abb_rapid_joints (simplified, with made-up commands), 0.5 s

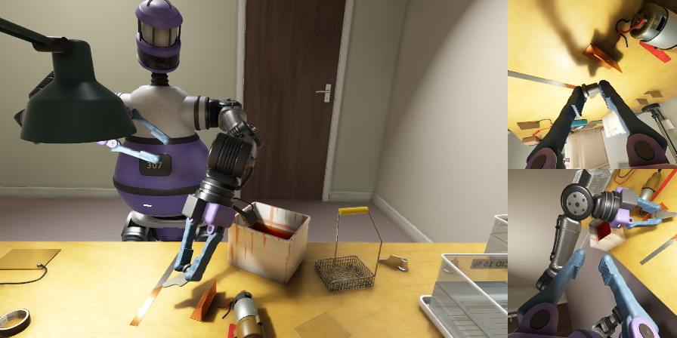R joints 89 -2 -61 45 -68 63 -154, 626 146 237, 5 89 -45, 25 -45 -86, 24. L joints 81 11 -42 26 60 -77 135, 767 224 61, 36 -32 -88, 77 64 9, 22. Torso joints 47. Camera 1204 307 386, -95 5 -31, 4 100 4
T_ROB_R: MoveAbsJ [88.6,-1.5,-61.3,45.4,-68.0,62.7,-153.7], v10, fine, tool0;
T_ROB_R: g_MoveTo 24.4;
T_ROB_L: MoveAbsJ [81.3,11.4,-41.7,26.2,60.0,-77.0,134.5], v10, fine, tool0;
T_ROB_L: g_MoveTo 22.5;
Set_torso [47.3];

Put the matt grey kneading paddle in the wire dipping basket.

T_ROB_R: MoveAbsJ [88.6,-0.6,-61.8,47.4,-69.2,61.9,-154.5], v20, fine, tool0;
T_ROB_L: MoveAbsJ [76.9,18.8,-42.5,41.5,67.7,-77.8,129.0], v150, fine, tool0;
T_ROB_L: g_MoveTo 0.0;
